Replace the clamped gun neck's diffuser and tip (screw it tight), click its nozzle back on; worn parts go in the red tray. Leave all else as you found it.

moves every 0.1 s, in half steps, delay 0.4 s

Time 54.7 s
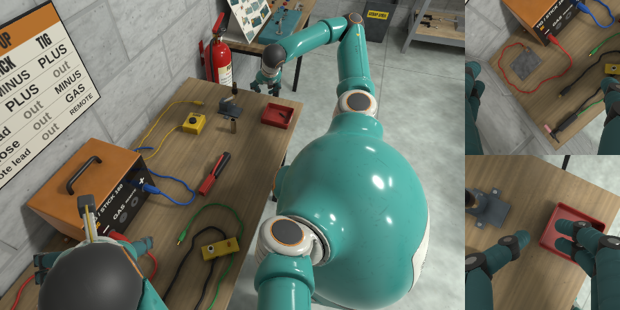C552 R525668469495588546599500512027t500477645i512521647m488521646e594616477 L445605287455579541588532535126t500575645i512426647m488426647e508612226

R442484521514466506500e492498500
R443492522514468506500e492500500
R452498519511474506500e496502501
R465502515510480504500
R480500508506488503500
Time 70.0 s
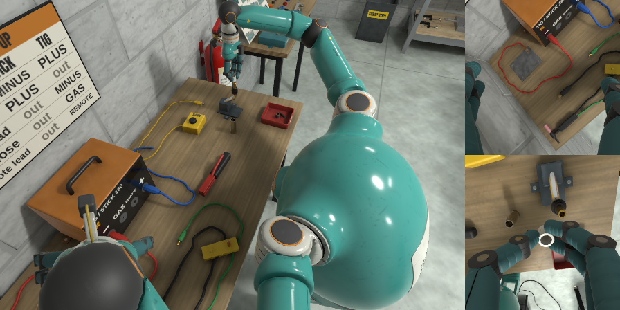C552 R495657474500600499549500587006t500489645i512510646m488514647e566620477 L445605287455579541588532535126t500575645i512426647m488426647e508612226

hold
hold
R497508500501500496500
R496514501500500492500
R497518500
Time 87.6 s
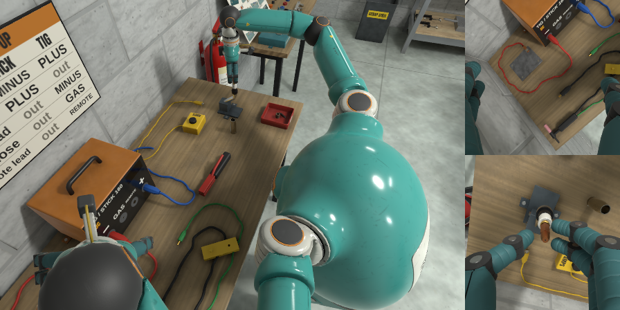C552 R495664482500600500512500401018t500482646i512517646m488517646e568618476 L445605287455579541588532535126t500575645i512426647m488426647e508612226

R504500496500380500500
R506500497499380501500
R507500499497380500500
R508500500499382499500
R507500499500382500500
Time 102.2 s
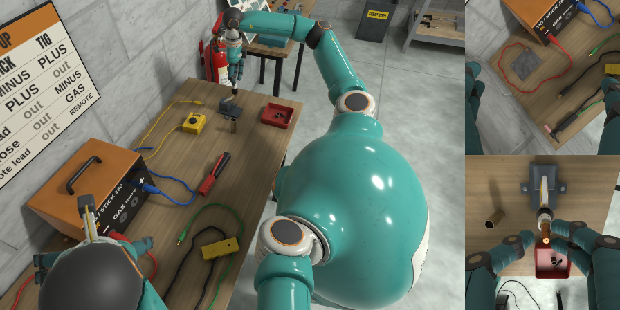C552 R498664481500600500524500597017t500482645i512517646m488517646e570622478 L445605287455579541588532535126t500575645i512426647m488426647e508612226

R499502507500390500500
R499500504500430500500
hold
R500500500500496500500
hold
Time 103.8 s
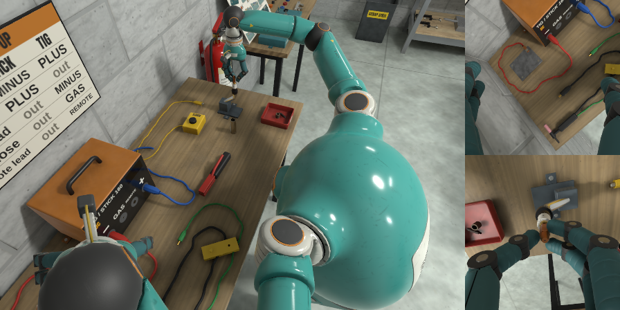C552 R498664483500600500414500551005t500489645i512513647m488510647e570624478 L445605287455579541588532535126t500575645i512426647m488426647e508612226

R500502497500550500500t500514492i500485494m500490495
R501500496500594500500t500508496i500490496m500496498
R500500494501614499500t500506497i500492497m500499499e501492499
R499500493501620499500t500508496i500491497m500498499
R499500493501622501500t500510495i500489496m500496498
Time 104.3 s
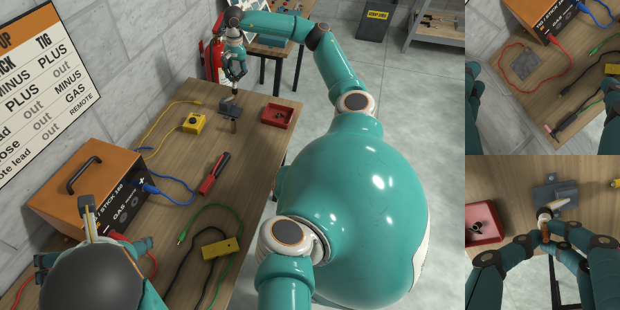C552 R498664483500600500415500553000t500493645i512512647m488503645e570624478 L445605287455579541588532535126t500575645i512426647m488426647e508612226

R497500494501620501500t500512494i500488495m500494497
R494500494500620500500t500514493i500486494m500493496e497492497
R493500496500620500500t500515492i500485494m500492496e496486496
R494500497500620500500t500516491i500484493m500492496
R493500499500620500500t500515492
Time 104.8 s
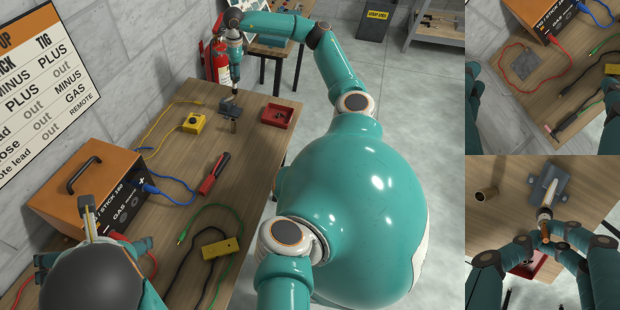C552 R498664481500600500500500600000t500493644i512512646m488502644e570623478 L445605287455579541588532535126t500575645i512426647m488426647e508612226

R493500501500620500500
R493500501501620501500
R494500503501620501500
R496500504500620500500
R496500504500620500500e497490497
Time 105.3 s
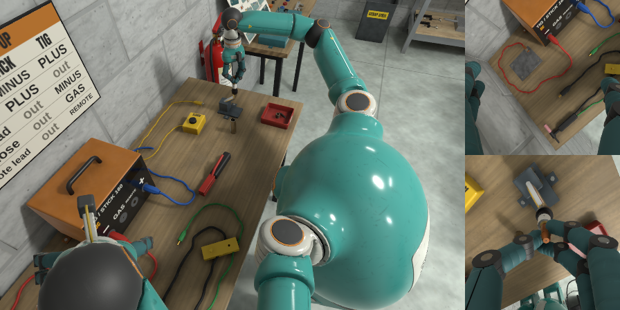C552 R496665480500600500584500554000t500494644i512512646m488500643e569621477 L445605287455579541588532535126t500575645i512426647m488426647e508612226

R497500506500620500500
R500500506501622501500
R500500506501620501500
R501500507500620500500
R503500506500620500500e503490500
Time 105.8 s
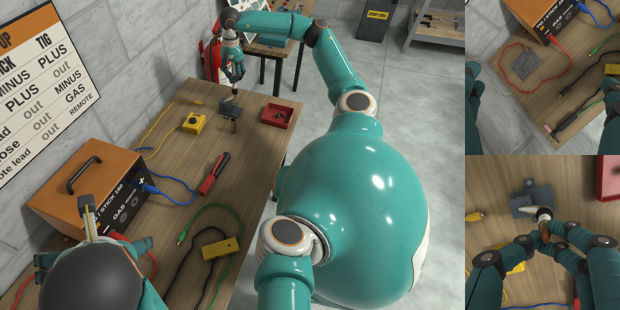C552 R495665481500600500586500448000t500494644i512512646m488500643e568619477 L445605287455579541588532535126t500575645i512426647m488426647e508612226

R504500504501620499500
R506500503500620500500
R506500503501620501500
R506500500501612501500t500511494i500488495m500495497
R503500500500568500500t500504498i500496498m500498499
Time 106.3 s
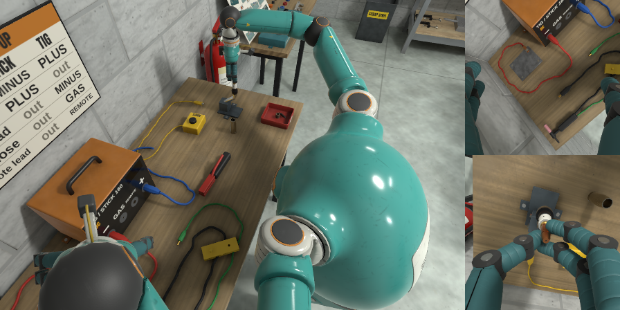C552 R495665483500600500479500402000t500494644i512512646m488500643e568618476 L445605287455579541588532535126t500575645i512426647m488426647e508612226

R500500500500518500500t500499500i500501500m500501500
R500500500500496500500t500498500i500502500m500502500
R497500500500484500500t500497500i500503500m500503500
R497500500500446500500t500496500i500504500m500504500e494496497
R496500499500404500500t500491500i500507500m500511502
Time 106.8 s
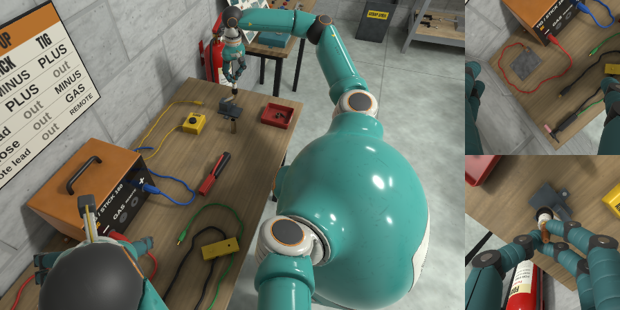C552 R497665483500600500409500459000t500494644i512512646m488500643e570617476 L445605287455579541588532535126t500575645i512426647m488426647e508612226

R494498497500386500500i500503500m500512502
R494500497500382500500t500495501i500499500m500510502
R494500497500380500500i500498500
R496500496499382499500m500503501
R499500493500382500500e494498500
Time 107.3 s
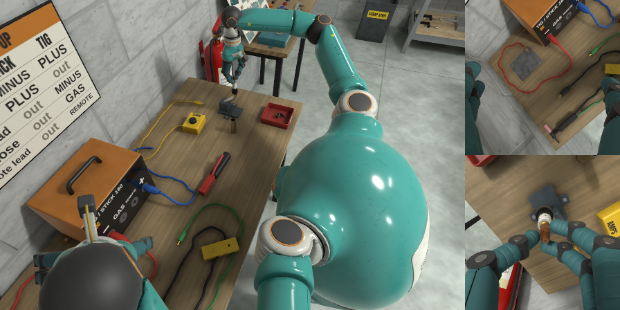C552 R496665483500600500430500429007t500487645i512517646m488506644e569617476 L445605287455579541588532535126t500575645i512426647m488426647e508612226

R500502492500382500500
R501500493500380500500
R501502493500382500500
R503500494500382500500m500501500
R504500496500382500500
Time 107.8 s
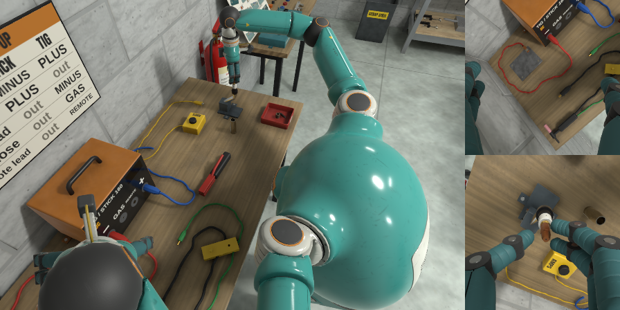C552 R495665482500600500532500405017t500482646i512517646m488516646e568619477 L445605287455579541588532535126t500575645i512426647m488426647e508612226

R506500497500382500500
R506500497500382500500e504500501
R507500499499382499500
R507500501499382499500
R506500503500380500500
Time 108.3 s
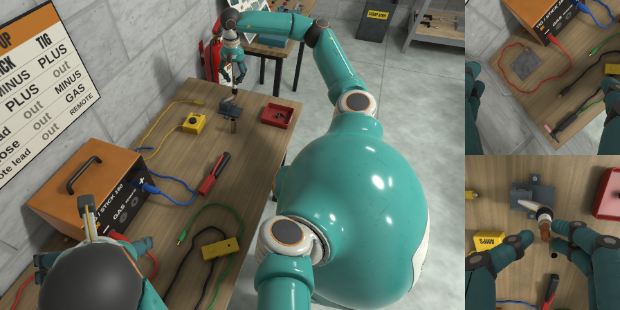C552 R495665480500600500599500487018t500482646i512517646m488517646e568621477 L445605287455579541588532535126t500575645i512426647m488426647e508612226

R506500503500380500500
R507500504500380500500
R506500506500382500500e504500501
R501500507499382499500e500500500
R499498507499382499500
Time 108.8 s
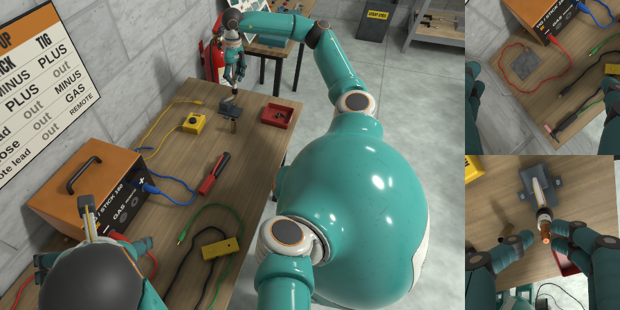C552 R497665480500600500557500582018t500482646i512517646m488517646e570622478 L445605287455579541588532535126t500575645i512426647m488426647e508612226

R497500506500380500500
R499500504500390500500
R500500503500432500500
R500500503500474500500
hold
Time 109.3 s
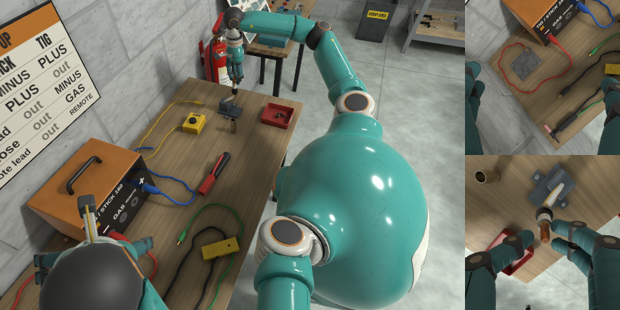C552 R498665482500600500451500587018t500482646i512517646m488517646e570623478 L445605287455579541588532535126t500575645i512426647m488426647e508612226

R500500500
Rt500504500i500496500m500496500
R500500500500504500500t500505500i500495500
R500500500500506500500t500505500m500495500
Rt500505500i500495500m500495500
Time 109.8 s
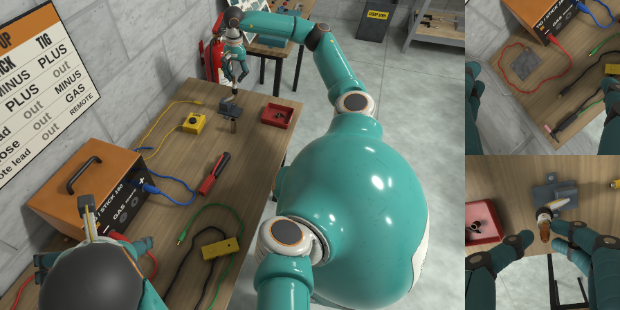C552 R498665483500600500414500550018t500482646i512517646m488517646e570624478 L445605287455579541588532535126t500575645i512426647m488426647e508612226

Rt500505500i500499500m500495500
Rt500505500i500501500m500495500
Rt500505500m500495500
Rt500501500m500495500
Rt500504498i500496499m500498499
Rt500508495i500492497m500496497
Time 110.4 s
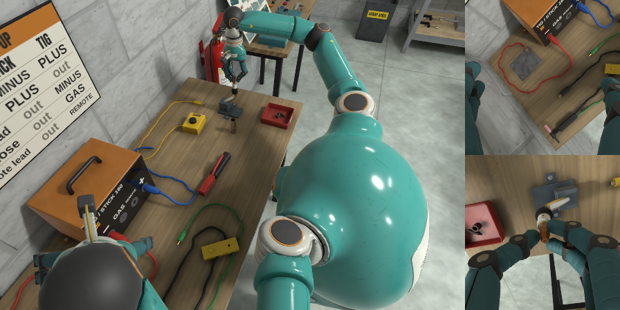C552 R498665483500600500415500553005t500489646i512513647m488511647e570624478 L445605287455579541588532535126t500575645i512426647m488426647e508612226

R500500500500508500500i500492497
R500500497500546500500t500509496i500492497m500497498
R500500494500586500500t500508497e501492499
R500500494500606500500
R500500494500608500500t500509496i500491497m500497499
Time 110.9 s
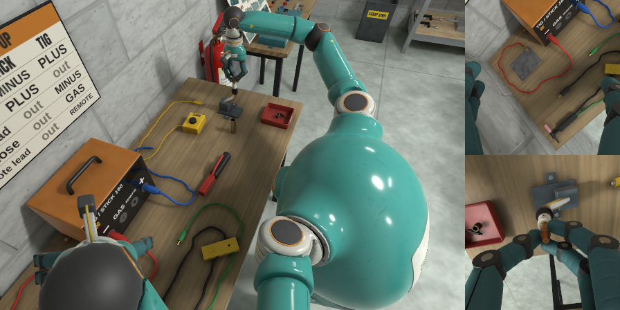C552 R498665483500600500415500553000t500492646i512513647m488505646e570624478 L445605287455579541588532535126t500575645i512426647m488426647e508612226

R497500494500608500500t500511495i500490497m500496499
R497500494500610500500t500512494i500488496m500495498e501492499
R496500496501610501500t500514493i500487495m500493497
R494500497501610501500t500515492i500485494m500492496
R494500497500610500500t500517491i500484493m500492496
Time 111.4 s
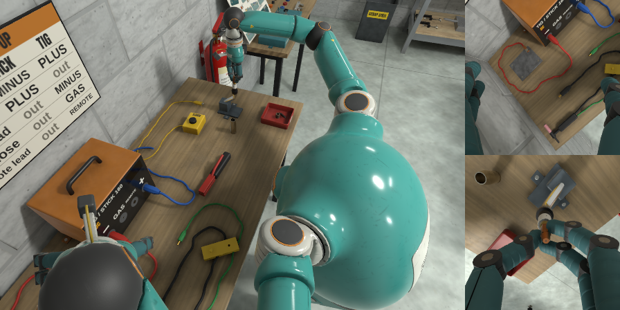C552 R498665482500600500462500593000t500493645i512512646m488503644e570623478 L445605287455579541588532535126t500575645i512426647m488426647e508612226

R496500499500610500500m500492496
R494500500500610500500i500483493e494492497
R494500500500610500500
R496500501500610500500
R494500503500608500500
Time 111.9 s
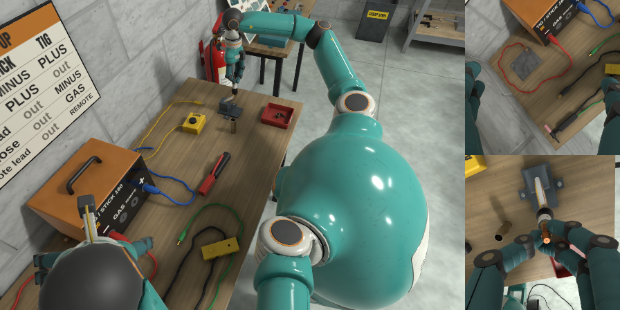C552 R497665480500600500567500574000t500494645i512512647m488501644e570622478 L445605287455579541588532535126t500575645i512426647m488426647e508612226

R496498504500610500500e497490497
R497498503500610500500
R499500504501610501500
R499500504501608501500
R500498506500610500500
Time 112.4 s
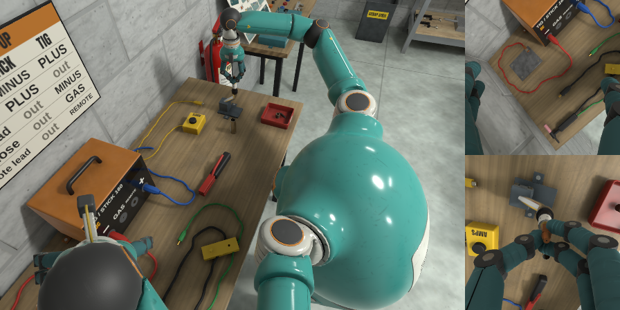C552 R495665481500600500598500481000t500495645i512512647m488501644e568621477 L445605287455579541588532535126t500575645i512426647m488426647e508612226

R501500504500610500500
R501500504500610500500e503488500
R503500503500600500500t500512494i500487495m500494497
R501500501500560500500t500504498i500495498m500498499
R500500500500518500500t500499500i500501500m500501500
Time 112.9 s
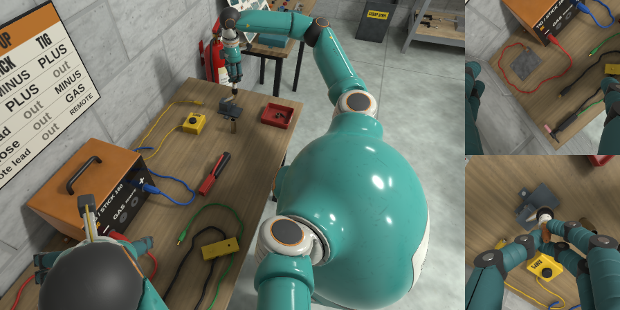C552 R495665482500600500535500406000t500495645i512512647m488501644e568619477 L445605287455579541588532535126t500575645i512426647m488426647e508612226

R499500499500496500500t500498500i500502500m500502500
R499500499500490500500t500498500i500504500m500504500
R499500499500484500500t500497500i500504500m500505500
R500500500500480500500t500490500i500507500m500511502
R500500500500486500500i500503500m500511502
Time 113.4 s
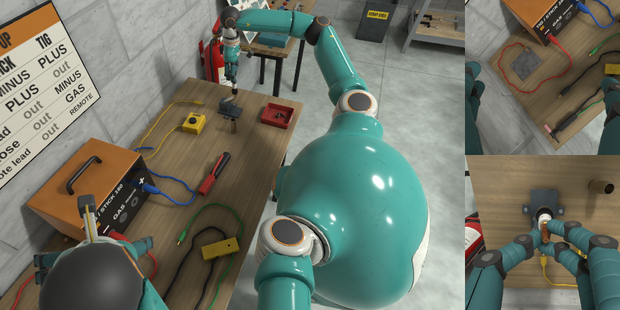C552 R495665483500600500469500405000t500493645i512513647m488502644e568618476 L445605287455579541588532535126t500575645i512426647m488426647e508612226

Rt500494500i500499500
Rm500505501
hold
Rt500504500i500495500m500497501
Rt500505500i500494500
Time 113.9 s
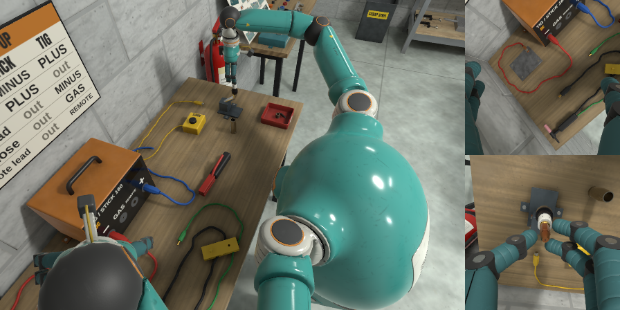C552 R495665483500600500482500402014t500484645i512519647m488512645e568618476 L445605287455579541588532535126t500575645i512426647m488426647e508612226

Rt500505500i500494500m500495500
Rt500505500i500497500m500494500
Rt500505500i500499499m500494500
Rt500505500m500495500
Rt500505500m500495500
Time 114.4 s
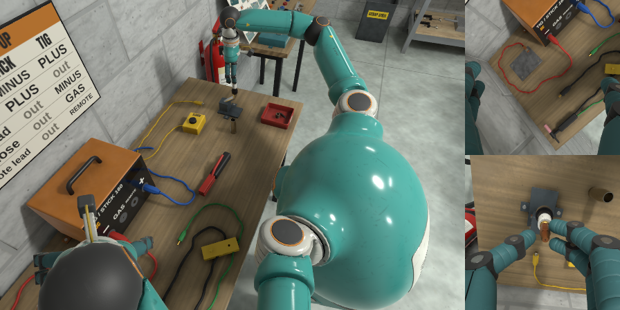C552 R495665483500600500482500402012t500485645i512514647m488514647e568618476 L445605287455579541588532535126t500575645i512426647m488426647e508612226

Rt500505498i500493498m500495498
Rt500515492i500484494m500488494
Rt500524484i500477489m500482489
R500500500500506500500t500525482i500475487m500482489
R503498500500534500500t500526483i500474487m500483490
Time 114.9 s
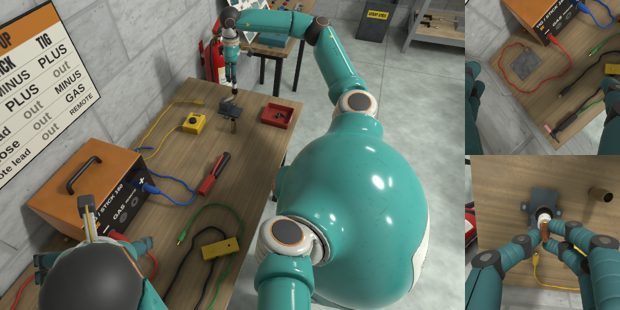C552 R495665483500600500482500402002t500491646i512513647m488507647e568618476 L445605287455579541588532535126t500575645i512426647m488426647e508612226

R504498501501560501500i500473487
R503498500503564500500t500526483i500473486m500484491
R503498500501558499500t500528481i500471485m500483490
R503498500500556500500t500528480i500471484m500482489
R503498500500554500500t500531477i500468482m500480487
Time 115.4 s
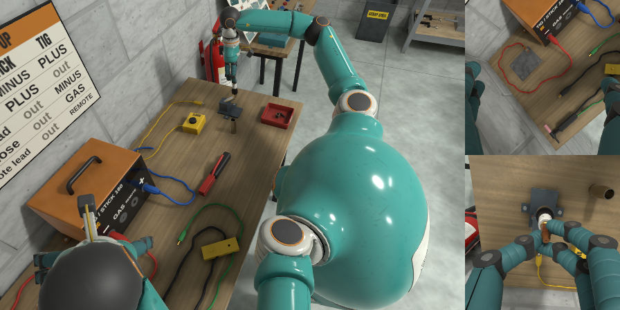C552 R495665483500600500477500403000t500495644i512512646m488499643e568618476 L445605287455579541588532535126t500575645i512426647m488426647e508612226

R504498499500554500500t500532476i500468481m500480486
R504498499500550500500
R501498499501532501500
hold
hold
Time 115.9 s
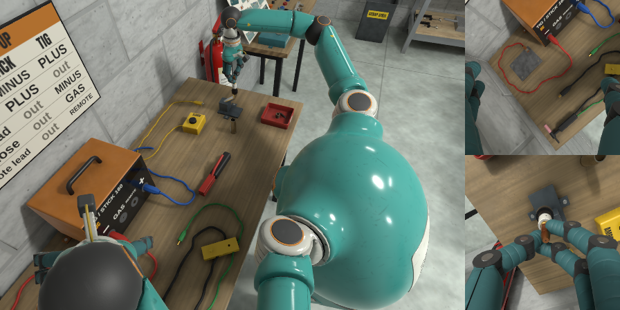C552 R496665484500600500426500433000t500495644i512511646m488497643e569617476 L445605287455579541588532535126t500575645i512426647m488426647e508612226

Rt500525483i500474487m500485490
Rt500509495i500491496m500495497
Rt500499500i500501500m500501500
R501498499t500498500i500502500m500502500
Rt500497500i500502500m500502500
Rt500497500i500503500m500503500
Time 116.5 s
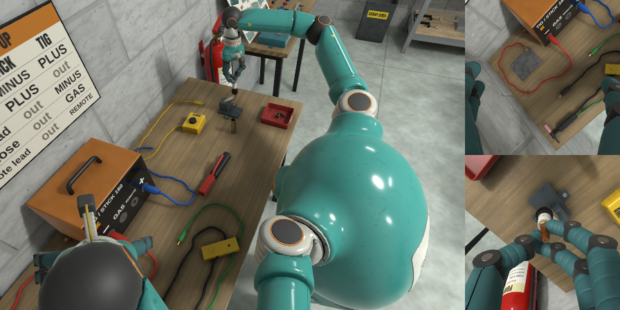C552 R496665484500600500412500453000t500495644i512512647m488497642e570617477 L445605287455579541588532535126t500575645i512426647m488426647e508612226

Rt500492500i500507499m500514502
Rt500491501m500516503
Ri500502500m500513503
Rt500496501i500498500m500508502
hold
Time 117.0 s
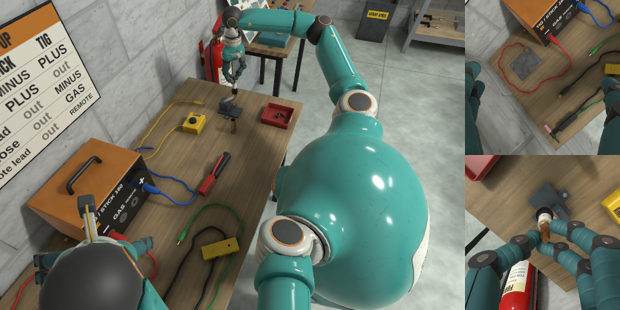C552 R496665483500600500412500453001t500490644i512516647m488501643e570617476 L445605287455579541588532535126t500575645i512426647m488426647e508612226

hold
R500476500t500491500i500508500m500510500
R500454494499496499500t500490500m500510500e493474490
R500446463500470500500e497476491
R502456431500442500500e499480493
R503478410500428500500t500499500e499488496
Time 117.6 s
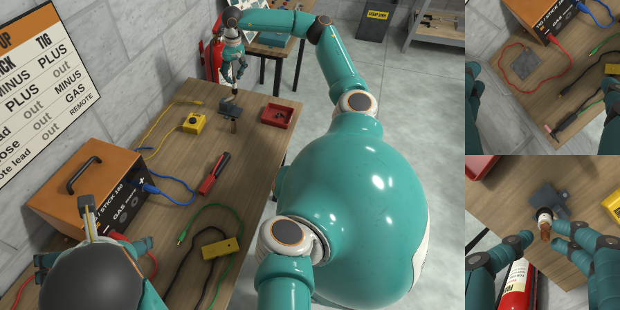C552 R496665484500600500412500453019t500482645i512518646m488517646e570617476 L445605287455579541588532535126t500575645i512426647m488426647e508612226

R504500401500426500500
R503536407499424499500
R503562421499424499500
R502582448499426499500
R502590473499432499500
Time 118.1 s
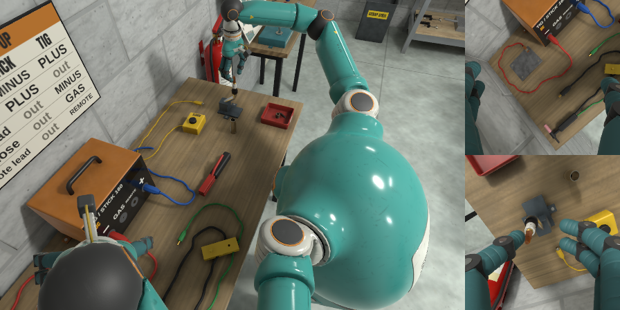C552 R496654474499600500429500430038t500472645i512526646m488527647e569612475 L445605287455579541588532535126t500575645i512426647m488426647e508612226

R501574490497450500500
R500550497499468501500
R500524500499484501500
R500508500500496500500
hold
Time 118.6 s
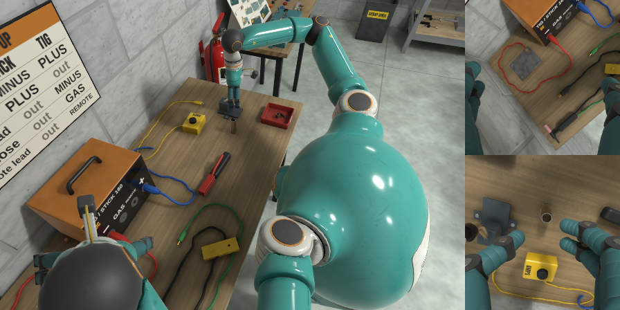C552 R497671453500600501498501400038t500472645i512527646m488527647e567618476 L445605287455579541588532535126t500575645i512426647m488426647e508612226

hold
R489532500
R480564500
R486588500e482530501
R494590500
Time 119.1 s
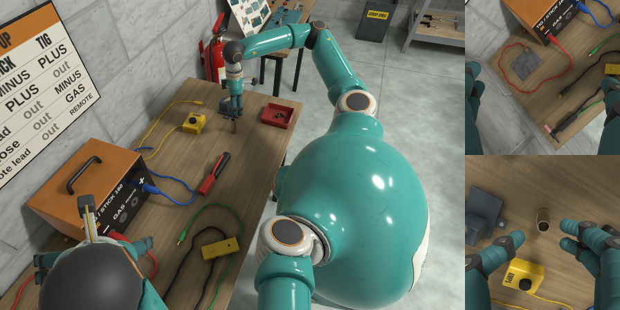C552 R497678453500600500513500401038t500472645i512527646m488527647e567622477 L445605287455579541588532535126t500575645i512426647m488426647e508612226

R499570499
R499546499
R500520500
hold
hold
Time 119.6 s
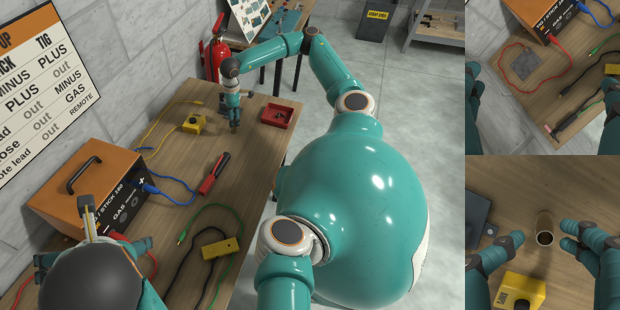C552 R494694453501600500512500401038t500472645i512527646m488527647e563628477 L445605287455579541588532535126t500575645i512426647m488426647e508612226

hold
Rt500505500i500495500m500495500
hold
Rt500505500i500495500m500495500
Rt500505500i500495500m500495500
Rt500505500i500495500m500495500
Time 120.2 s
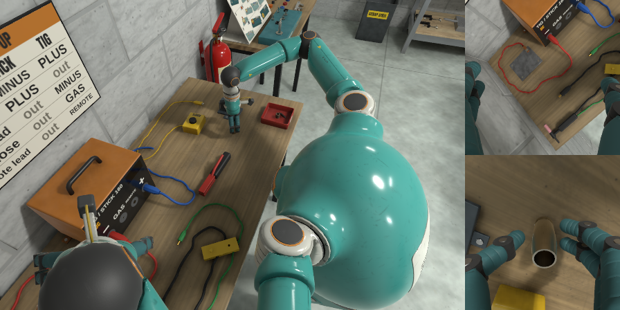C552 R494701453500600500512500401038t500472645i512527646m488527647e563631478 L445605287455579541588532535126t500575645i512426647m488426647e508612226

R500502500t500505500i500495500m500495500
Rt500505500i500495500m500495500
Rt500500501i500495500m500499500
R500500500t500507497i500495498m500495498
Rt500523489i500484493m500483493
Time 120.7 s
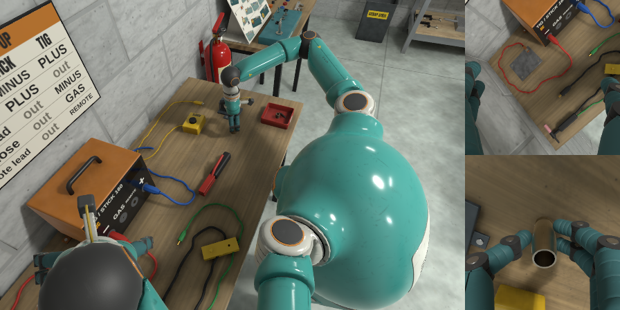C552 R494701453500600500512500401021t500480645i512519646m488519647e563631478 L445605287455579541588532535126t500575645i512426647m488426647e508612226

Rt500534479i500475487m500473487
Rt500528485i500479490m500478490
R500488500t500526486
R500466500i500478490m500478490
R500436500t500527486m500477490
R499408501t500527485i500477489m500477489
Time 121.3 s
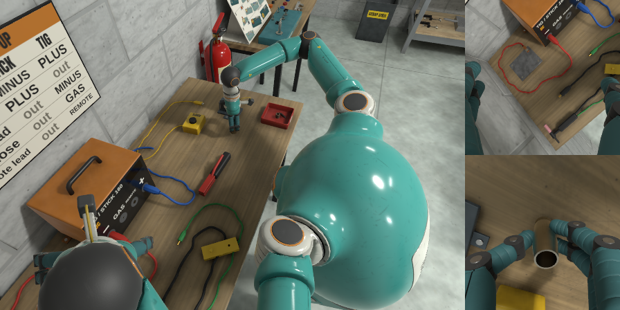C552 R494701453500600500512500401015t500484644i512516646m488516646e563631478 L445605287455579541588532535126t500575645i512426647m488426647e508612226

R499390501t500531482i500474487m500474487
R500382500t500534479i500471485m500471485
R500384500t500535478i500470484m500470485e499448487
R500382503
R500384514
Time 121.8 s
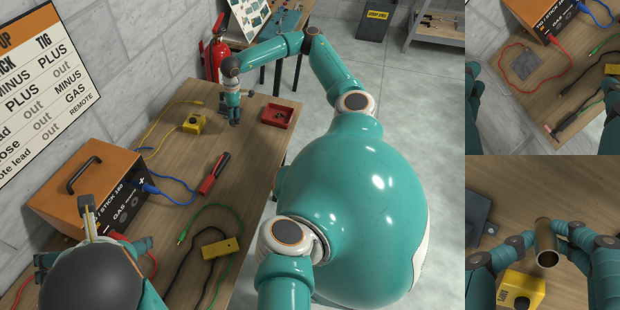C552 R494688453500600500512500401014t500485644i512516646m488516646e564626477 L445605287455579541588532535126t500575645i512426647m488426647e508612226

R501392533
R502416559
R504448589
R505482605
R506514600
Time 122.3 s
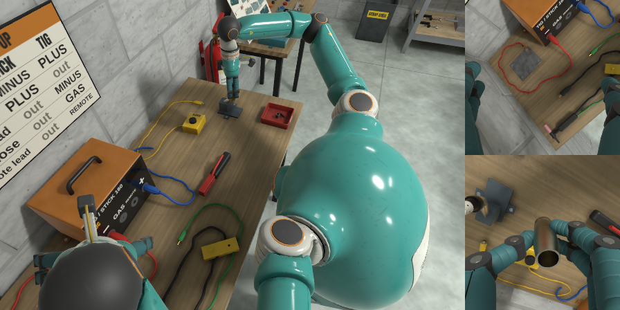C552 R494656454500600500512500401014t500485644i512516646m488516646e564613474 L445605287455579541588532535126t500575645i512426647m488426647e508612226

R507530578
R503536545
R500528517
R499514504
R500502500
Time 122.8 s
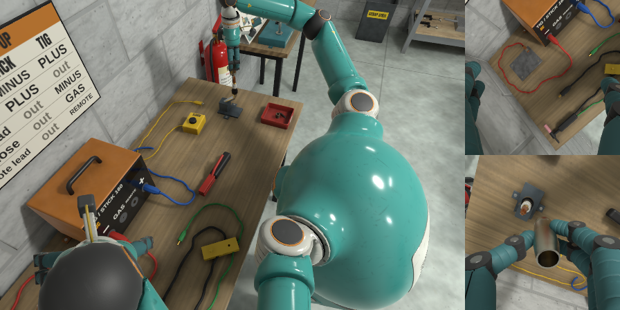C552 R496645476500600499512499401014t500485644i512516646m488516646e566612474 L445605287455579541588532535126t500575645i512426647m488426647e508612226

hold
hold
R500514500494500497500
R500530500490500493500
R500542500
R500544500
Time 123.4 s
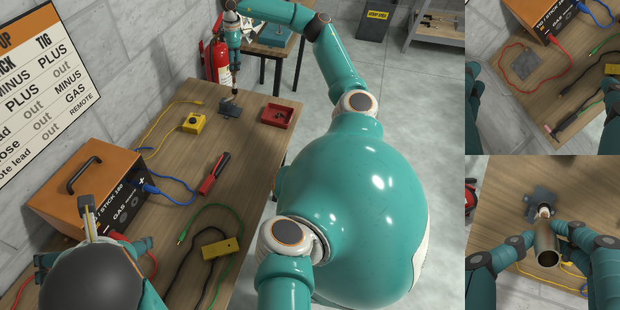C552 R496651482500600500512500401014t500485644i512516646m488516646e567614475 L445605287455579541588532535126t500575645i512426647m488426647e508612226

R500538500499500501500
R500528500
R500514500
hold
hold
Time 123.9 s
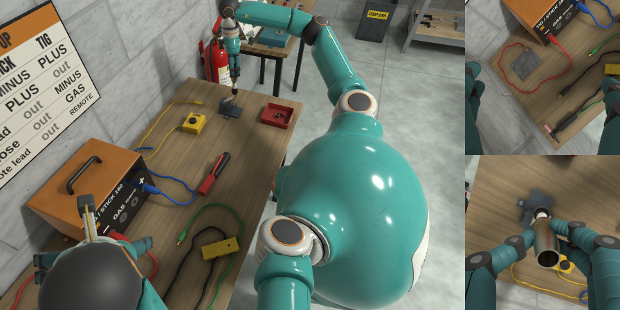C552 R496659482503600496512495401014t500485644i512516646m488516646e566618476 L445605287455579541588532535126t500575645i512426647m488426647e508612226

hold
R500518500
R500534500t500534478i500469483m500471485e503504503
R500534500
R500526500
R501528499
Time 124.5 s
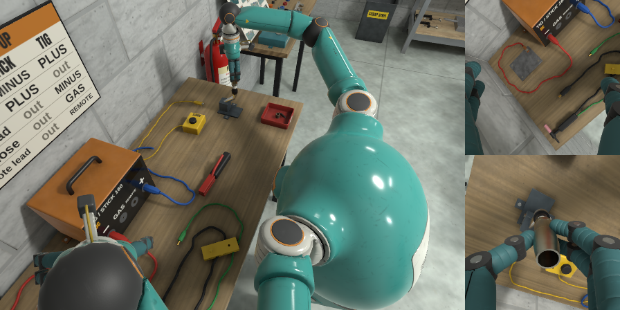C552 R496662482502600495512495401014t500485644i512516646m488516646e567619477 L445605287455579541588532535126t500575645i512426647m488426647e508612226

R501528499
R500526500
Rt500534478i500471485
hold
hold
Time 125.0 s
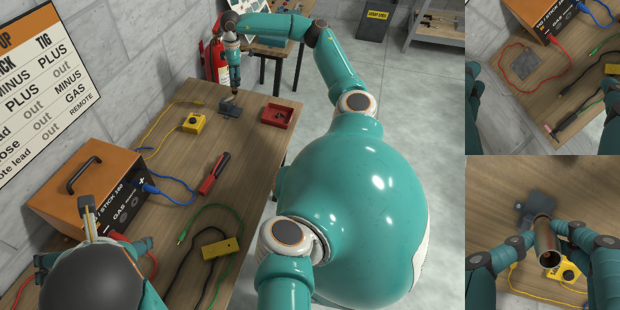C552 R496669482502600495512495401013t500485644i512516646m488516646e568621477 L445605287455579541588532535126t500575645i512426647m488426647e508612226

R501510499
R501504499
R500500497
R500498497
R500496497
hold
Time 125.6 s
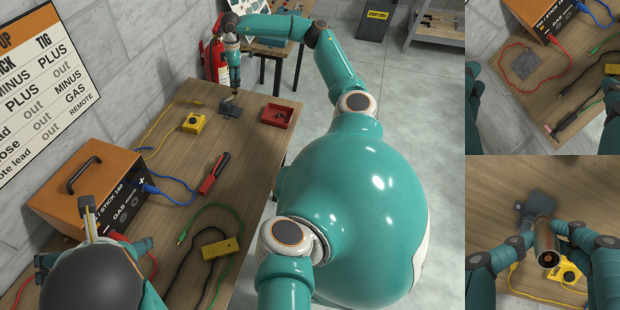C552 R496670483502600495512495401013t500485643i512516646m488515645e568621477 L445605287455579541588532535126t500575645i512426647m488426647e508612226

hold
R501498499t500519491i500484494m500485494
Rt500499500i500499500m500499500
Rt500499500i500501500m500501500
Rt500498500i500503500m500502500
R500500500t500498500i500504500m500503500
Rt500495500i500507500m500506500
Rt500493501m500507500
Rm500505500
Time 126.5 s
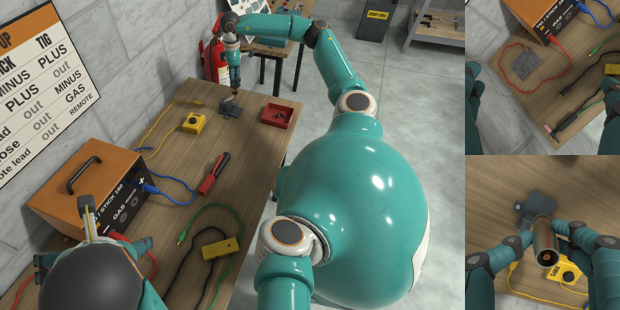C552 R496670482502600495512495401018t500482644i512517647m488517646e568621477 L445605287455579541588532535126t500575645i512426647m488426647e508612226

hold
hold
R500492500t500491500i500509500m500508500
R500474500t500486500i500513500m500513500
R500454500501494501500
